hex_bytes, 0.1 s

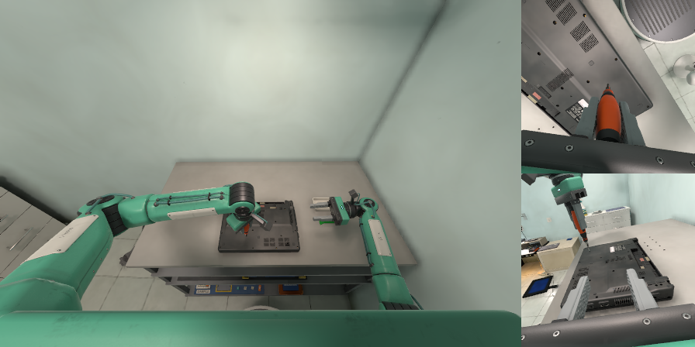R 227 640 391, -99 12 -1, -1 0 100, 50. L -57 610 307, -2 100 7, -73 4 -68, 26. Base. Head 0 46. Camera 759, 0 72 69, 100 0 0

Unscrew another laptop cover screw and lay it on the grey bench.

8008008008008008008BD70483282682F791A6DFFF800800800800800
